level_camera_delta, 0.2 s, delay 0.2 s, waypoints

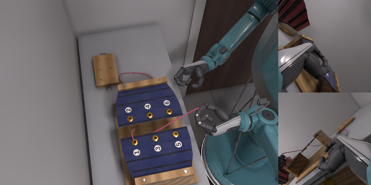R 154 860 540, -20 0 -98, -98 0 20, 12, tips 18 28 107, 17 66 108, 6 44 74. L 151 750 394, -81 -17 56, 57 0 82, 0, tips 18 -39 107, 19 -50 108, 7 -45 63. Base. Camera 1674, -2 85 52, 100 3 0

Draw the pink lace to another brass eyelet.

R500500500501500499501t500500500i500500500m500500500 L485460493499501498501t503484489i504515489m500500501 B500500500
